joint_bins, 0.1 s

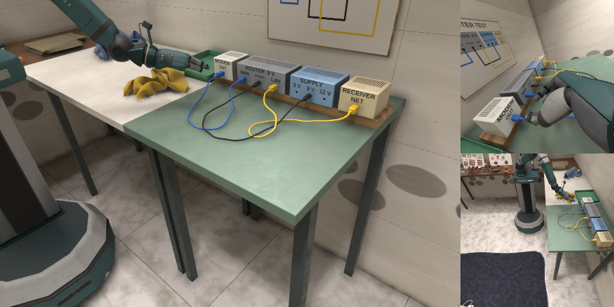R joints -47 53 92 -33 71, 540 573 104, 4 88 -47, 100 -3 2, 18, tips 15 24 124, 15 70 126, 6 43 74. Torso joints 615. Base. Camera 1271 -49 417, -59 58 -56, 73 68 -7

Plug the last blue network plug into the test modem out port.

131 121 135 128 130 93 128 120 128 128 135 128 128 128 128 128 128 128 128
